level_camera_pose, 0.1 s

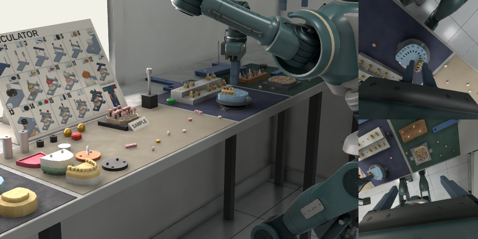R 379 262 1990, 0 100 0, 71 0 70, 110. L 171 462 1783, -1 100 0, -25 0 -97, 21. Base. Camera 553, 0 31 95, 100 0 0
R595565748500600500571500570110 L543615696499600500475500403021 B500500500

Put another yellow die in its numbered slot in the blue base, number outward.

L542614701499600500488500401021
